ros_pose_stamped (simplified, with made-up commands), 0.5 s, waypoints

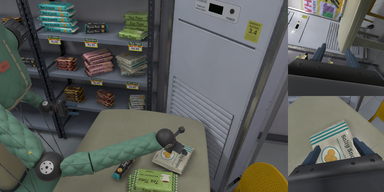R 1032 -176 83, 36 45 -82, 79 -62 0, 101. L 385 147 53, 99 -12 0, 0 0 -100, 59. Camera 896 -996 1010, -4 81 -58, 100 5 0
right_pose: {position: {x: 1.0315, y: -0.1764, z: 0.0833}, orientation: {x: -0.857, y: -0.417, z: -0.273, w: 0.132}}
right_gripper: {position: 0.1010}
left_pose: {position: {x: 0.3854, y: 0.1472, z: 0.0530}, orientation: {x: -0.469, y: 0.528, z: -0.531, w: 0.469}}
left_gripper: {position: 0.0592}

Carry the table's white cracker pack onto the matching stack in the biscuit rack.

right_pose: {position: {x: 1.0332, y: -0.1706, z: 0.0569}, orientation: {x: -0.859, y: -0.417, z: -0.267, w: 0.130}}
left_pose: {position: {x: 0.3854, y: 0.1473, z: 0.0530}, orientation: {x: -0.469, y: 0.528, z: -0.531, w: 0.469}}
